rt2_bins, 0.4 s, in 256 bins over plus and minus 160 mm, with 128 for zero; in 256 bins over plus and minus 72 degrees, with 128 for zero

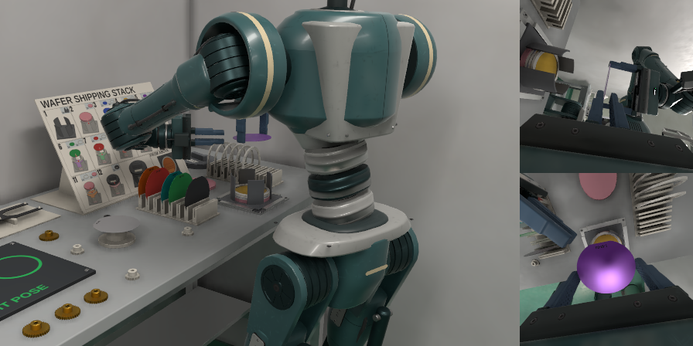R 390 -101 184, -1 -1 -100, 34 -94 1, 99. L 441 -33 174, -57 -82 1, 0 0 100, 12. Base. Camera -782 848 533, 74 -61 -29, -63 -77 4

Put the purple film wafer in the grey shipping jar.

0 128 127 81 129 125 129 32 141 147 128 128 128 128 227 128 128 128
